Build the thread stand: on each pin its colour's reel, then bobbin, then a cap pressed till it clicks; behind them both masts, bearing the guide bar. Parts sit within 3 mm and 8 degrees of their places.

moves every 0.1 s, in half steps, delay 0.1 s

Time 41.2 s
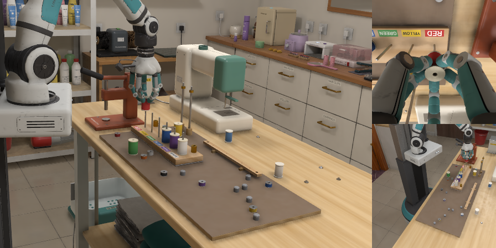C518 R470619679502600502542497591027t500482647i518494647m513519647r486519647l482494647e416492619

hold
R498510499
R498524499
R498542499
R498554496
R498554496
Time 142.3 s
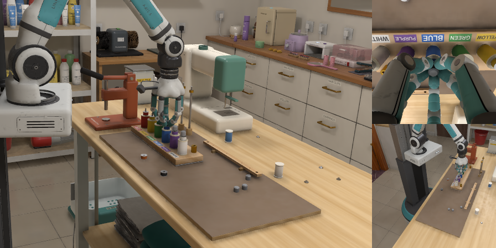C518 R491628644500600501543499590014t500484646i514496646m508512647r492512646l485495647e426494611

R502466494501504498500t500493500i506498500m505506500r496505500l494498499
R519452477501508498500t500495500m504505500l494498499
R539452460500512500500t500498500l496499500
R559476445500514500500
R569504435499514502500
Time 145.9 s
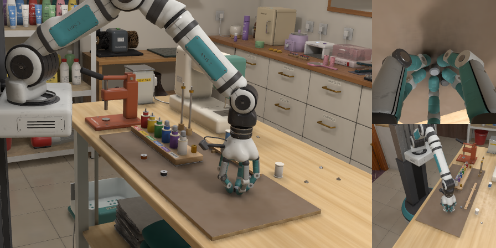C518 R543649567500600500582500558026t500479646i520494646m512517646r487517646l480493646e465522583

Rt500504500i496501500m497496500r503496500l504501500
Rt500504500
Rt500504500i496501500m497496500r503496500l504501500
Rt500504500i496501500m497496500r503496500l504501500
Rt500504500i496501500m497496500r503496500l504502500
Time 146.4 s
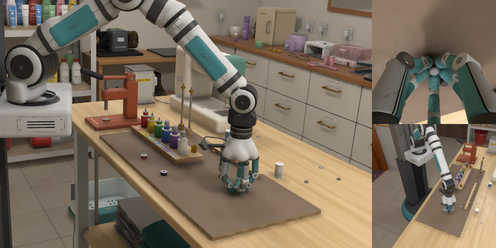C518 R542649567500600500581500558014t500485646i515495646m509512647r491512647l485495646e465522583

Rt500504500i496501500m497496500r503496500l504502500
R499496502t500499500m500499499r500500499l502501500
R499484502500498500500t500504498i495502497m496494496r504494496l506502497
R495468509500494500500t500508495i489504493m492489492r508489492l511503493
R483454533500492500500t500512493i486505490m490487490r510486490l515505490
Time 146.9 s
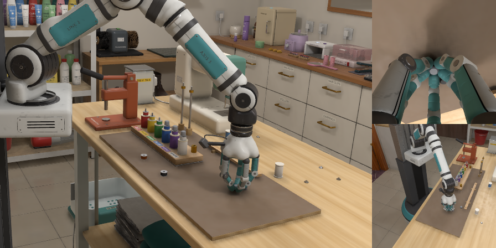C518 R542646568500600500580500560011t500486647i513496646m508511647r492511647l487495647e463520583

R473448561500490500500r509487491
R467456580500488500500t500510494
R463466589500486500500i487504492m491488491
R462474593500488500500
R460474594500488500500
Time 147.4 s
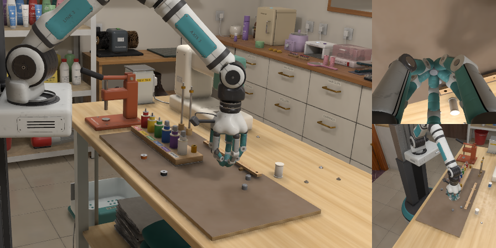C518 R534635589501600499573500568010t500487646i512496645m508510646r492510646l487496646e454509594

R459476593502488501500
R460476592502488501500
R457476589502488501500
R451474587502486501500
R444474583503486500500
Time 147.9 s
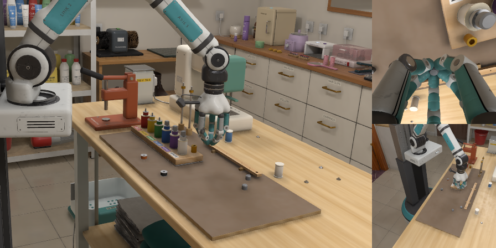C518 R523629614500600500565500576010t500487646i512496645m508510646r492510646l487496646e444502603

R439474579501488498500
R433474574500488500500
R430476572502488501500
R427476569502488501500
R427476569502488501500i488505493r510488491
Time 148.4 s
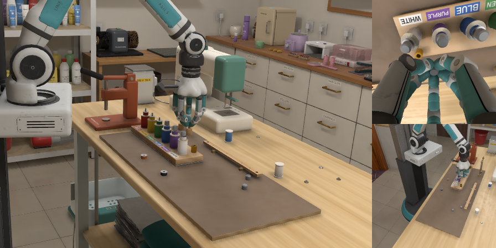C518 R505623636501600500555500583010t500487646i512496645m508510646r492510646l487496646e430495609

R428476568502488501500
R427478566502488501500
R429488563502486501500
R438500555502488501500
R461514535502490501500
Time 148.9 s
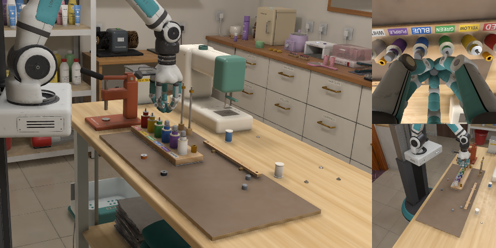C518 R486619654501600500545499589010t500487646i513496646m508510646r492511646l487496646e419491611

R483524514502492501500
R496518502
hold
hold
hold
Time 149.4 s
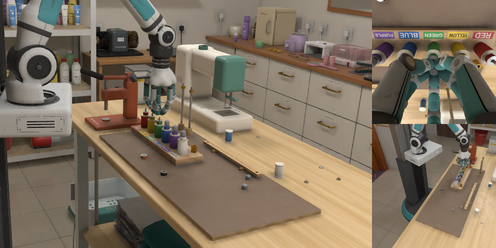C518 R484623656501600500542499591010t500487646i513496646m508510646r492511646l487496646e420492613

hold
R498500499
R498504499
R500508497
R500510497
R500508497
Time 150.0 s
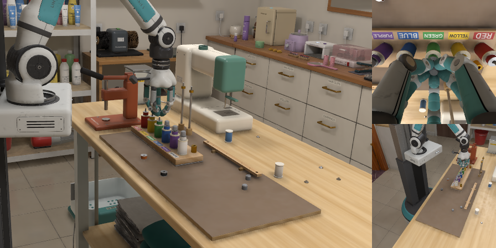C518 R484625656501600501542499591010t500487646i513496646m508510646r492511646l487496646e421493614

R498506499
R498508499
R498508499
R500508497
R498512499
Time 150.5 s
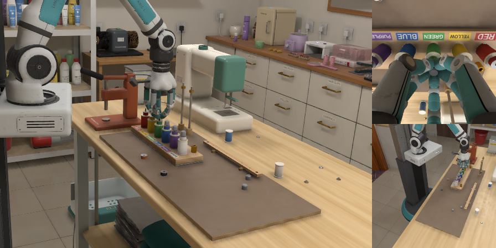C518 R484627656501600501542499591010t500487645i513496646m508510646r493511646l488496646e423493615

R498512499
R497508497
R497510497
hold
R498504499t500509495i488506493m490489491l514503492
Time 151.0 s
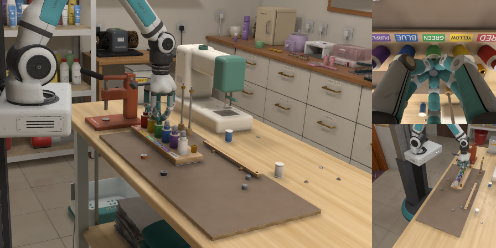C518 R484628656501600501542499591010t500487646i513495645m508510646r493510646l488496645e424494615

R498502499
hold
hold
R500498497
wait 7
R498500499t500507497i491505495m493491494r507491494l510503494
R498502499500502500500t500502499i497502498m497497498r502497498l504501498
R497504497t500499500i501500500m500501500r500501500l499500500
Rm500501500
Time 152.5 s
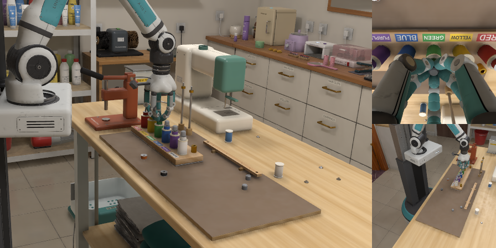C518 R484628656501600500543499590012t500486646i514495646m508511647r492511646l487495646e424494615

Rt500499500i501500500m500501500r500501500
R498498499i501500500m501501500r499500500l499499500
R498482499t500497500i503499500m502502500r498502500l497499500
R502466494t500492500i507498500m505507500r495507500l493497500
R521452478t500488500i509497500m506509500r494509500l490497500
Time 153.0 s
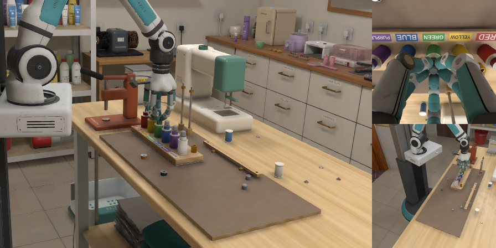C518 R484625656501600500543499590019t500482646i517494646m510514646r490514646l483494646e422493614

R543452461t500492500r495507500
R563474446
R571504437
R576520433
R578522432
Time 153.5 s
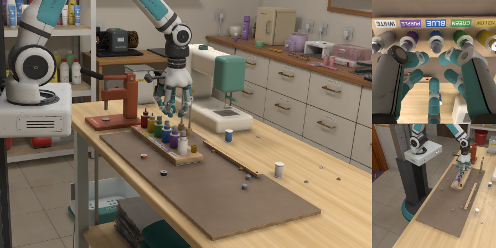C518 R501621642500600501543499590036t500474646i524492646m515521647r485521646l475492646e428494610

R576524433
R575524432
R573524431
R570524425
R562524422
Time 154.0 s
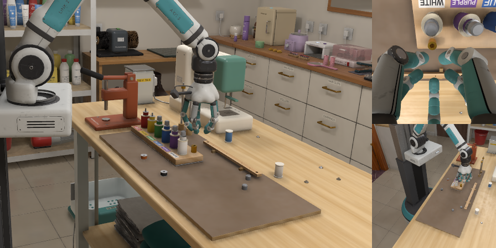C518 R521628623500600501543499590036t500474646i524492646m515521647r485521646l475492646e443502606

R558522418
R552522413
R547524409
R544524409
R543524408
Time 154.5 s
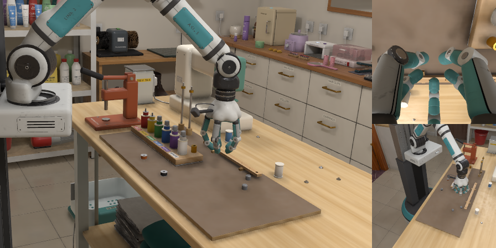C518 R536635599500600501543499590036t500474646i524492646m515521647r485521646l475492646e455510597

R543524408
R541522410498498499500
R539522415
R536520423
R525520445
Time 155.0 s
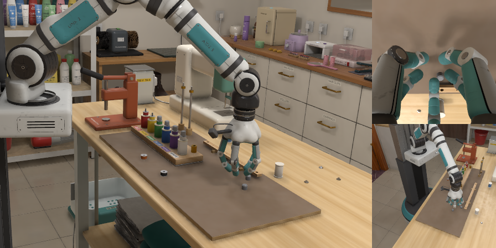C518 R547642576500600501542499591036t500474646i524492646m515521647r485521646l475492646e464520587

R514516467
R503510487
hold
R497498500
hold
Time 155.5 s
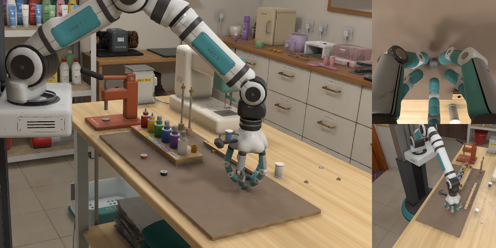C518 R549644571500600500542500591036t500474646i524492646m515521647r485521646l475492646e466523585

R500500500t500501500m499498500r501499500l501500500
R499506502t500504500i497501500m497496500r502496500l504501500
R499512502
R499516502t500504500i497501500m497496500r503496500l504502500
R497518500t500504500i496501500m497496500r503496500l504502500
R498512499t500504500m497496500r503496500l504502500
